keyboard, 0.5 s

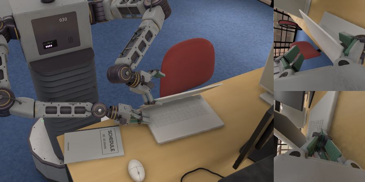R 46 982 995, 94 32 8, -32 95 -3, 0. L 97 802 988, 70 62 35, -13 59 -80, 112. Camera 1013, 0 63 77, 100 0 0

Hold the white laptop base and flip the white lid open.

L> a13 r14 w52 k11 q17 j17
